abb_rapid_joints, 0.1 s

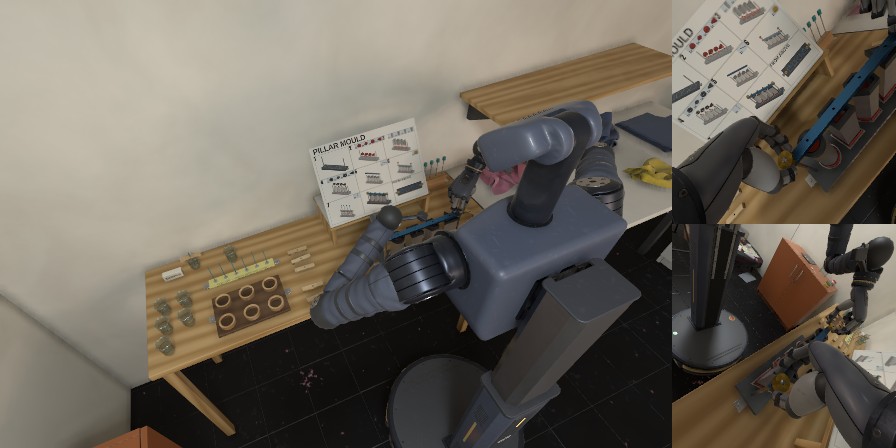R joints 63 55 -79 94 111 -73 -82, 450 -216 152, 0 -1 -100, -39 92 -1, 21, tips 14 30 124, 24 65 125, 6 66 124, -10 40 62, -21 40 56. L joints 27 32 -49 125 19 -86 41, 447 88 154, 0 1 -100, -95 31 0, 21, tips 17 -29 124, 24 -65 125, 6 -66 125, -10 -41 61, -21 -40 55. Torso joints 792. Base. Camera -286 487 1097, 66 -20 -72, -37 -93 -8
T_ROB_R: MoveAbsJ [63.5,54.5,-78.7,94.2,110.8,-73.1,-82.2], vmax, fine, tool0;
T_ROB_R: g_MoveTo 20.8;
T_ROB_R: Set_thumb [13.8,29.5,123.6];
T_ROB_R: Set_index [24.2,65.1,124.6];
T_ROB_R: Set_middle [6.2,65.6,124.5];
T_ROB_R: Set_ring [-10.2,40.4,61.6];
T_ROB_R: Set_little [-21.1,40.2,55.6];
T_ROB_L: MoveAbsJ [26.8,32.0,-48.6,125.4,19.1,-86.3,41.1], vmax, fine, tool0;
T_ROB_L: g_MoveTo 21.1;
T_ROB_L: Set_thumb [16.6,-29.4,123.7];
T_ROB_L: Set_index [23.6,-64.6,125.0];
T_ROB_L: Set_middle [5.8,-66.3,125.0];
T_ROB_L: Set_ring [-10.0,-40.5,60.7];
T_ROB_L: Set_little [-20.9,-39.9,55.2];
Set_torso [791.9];
Set_base [0.0,0.0,0.0];

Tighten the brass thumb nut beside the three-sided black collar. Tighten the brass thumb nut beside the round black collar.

T_ROB_R: MoveAbsJ [61.3,62.4,-79.7,104.1,104.1,-54.6,-56.8], vmax, fine, tool0;
T_ROB_R: g_MoveTo 5.8;
T_ROB_R: Set_thumb [16.7,47.6,118.0];
T_ROB_R: Set_index [22.4,55.9,122.3];
T_ROB_R: Set_middle [6.0,57.3,121.8];
T_ROB_R: Set_ring [-10.2,40.5,59.4];
T_ROB_R: Set_little [-20.7,40.0,54.3];
T_ROB_L: MoveAbsJ [31.8,39.9,-49.3,120.8,42.8,-70.4,14.6], vmax, fine, tool0;
T_ROB_L: g_MoveTo 6.1;
T_ROB_L: Set_thumb [16.7,-45.8,118.8];
T_ROB_L: Set_index [22.5,-57.6,123.0];
T_ROB_L: Set_middle [5.8,-58.2,121.9];
T_ROB_L: Set_ring [-10.0,-41.1,58.3];
T_ROB_L: Set_little [-21.0,-39.8,53.7];
Set_torso [792.7];
